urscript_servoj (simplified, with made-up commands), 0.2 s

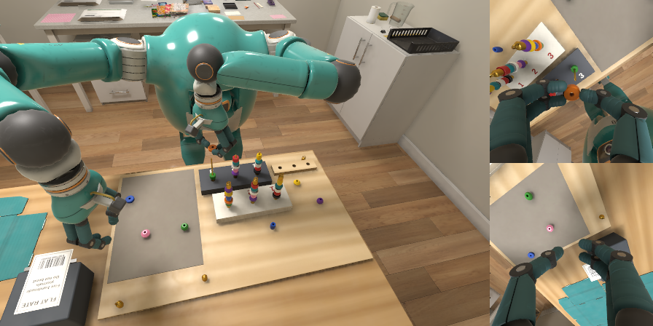R joints 125 75 -86 87 107 -93 66, 559 -282 172, 0 0 -100, 89 -46 0, 22, tips 0 -21 146, 12 19 147, -12 19 147. L joints 123 35 -65 108 -77 99 -33, 376 -42 165, 1 1 -100, -70 -71 -2, 16, tips 0 19 129, 12 -14 131, -12 -14 131. Torso joints 383. Base. Camera 840 -95 622, -65 20 -74, 24 97 5
right: servoj([2.1830, 1.3171, -1.5032, 1.5255, 1.8665, -1.6164, 1.1593])
right: rq_move(210)
right: set_thumb([0.000, -0.021, 0.146])
right: set_index([0.012, 0.019, 0.147])
right: set_middle([-0.012, 0.019, 0.147])
left: servoj([2.1524, 0.6086, -1.1354, 1.8764, -1.3511, 1.7271, -0.5742])
left: rq_move(222)
left: set_thumb([0.000, 0.019, 0.129])
left: set_index([0.012, -0.014, 0.131])
left: set_middle([-0.012, -0.014, 0.131])
set_torso([0.383])
set_base([0.000, 0.000, 0.0000])

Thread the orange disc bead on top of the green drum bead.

right: servoj([2.1855, 1.3179, -1.5021, 1.5267, 1.8665, -1.6174, 1.1605])
right: set_thumb([0.000, -0.020, 0.146])
left: servoj([2.1589, 0.5924, -1.1353, 1.8740, -1.3502, 1.7262, -0.5679])
left: rq_move(227)
left: set_thumb([0.000, 0.018, 0.128])
left: set_index([0.012, -0.013, 0.130])
left: set_middle([-0.012, -0.013, 0.130])
